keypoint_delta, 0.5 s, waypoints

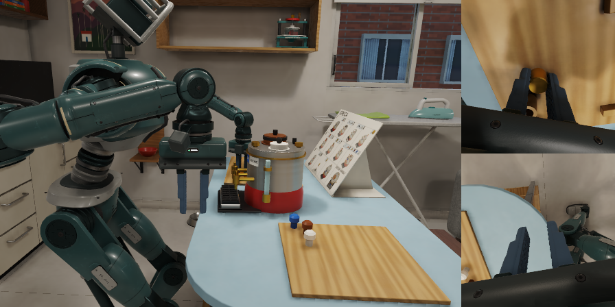R -62 237 572, -1 100 -1, -100 -1 -9, 24. L 56 399 1350, 0 100 0, 88 0 -48, 21. Base. Camera 428, 0 24 97, 100 -2 0

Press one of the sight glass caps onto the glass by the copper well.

R500500500 L533362390495501514505501485 B500500500
